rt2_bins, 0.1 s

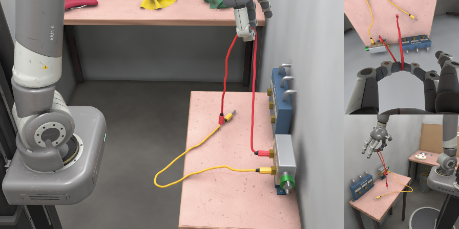R 553 252 382, 30 0 -95, 22 97 7, 0, tips 0 -11 160, 30 94 176, 0 5 163, -30 94 176. Camera 422 -754 969, -6 76 -65, 100 5 -4

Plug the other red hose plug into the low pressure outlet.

0 128 128 127 128 128 128 255 128 128 128 128 128 128 128 128 128 128 128 128
